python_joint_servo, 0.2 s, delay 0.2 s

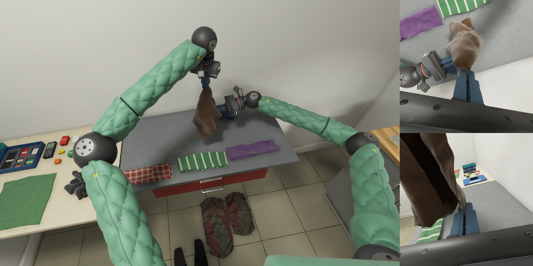R joints 75 46 -72 93 -32 40 -69, 876 -82 933, 13 98 -13, 99 -13 -1, 2. L joints 109 18 -83 79 -81 101 -156, 844 -42 1117, 13 -1 -99, 62 78 8, 3. Torso joints 457. Base. Camera 145 148 1645, 64 -13 -75, -28 -96 -7
right.servo_j([1.305, 0.803, -1.254, 1.626, -0.553, 0.703, -1.203])
right.gripper.move(0.002)
left.servo_j([1.911, 0.322, -1.448, 1.387, -1.413, 1.771, -2.727])
left.gripper.move(0.003)
torso.move(0.457)
base.move(0.000, 0.000, 0.000)

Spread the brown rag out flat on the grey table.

right.servo_j([1.335, 0.816, -1.277, 1.626, -0.573, 0.721, -1.174])
right.gripper.move(0.000)
left.servo_j([1.908, 0.329, -1.446, 1.395, -1.416, 1.763, -2.734])
left.gripper.move(0.000)
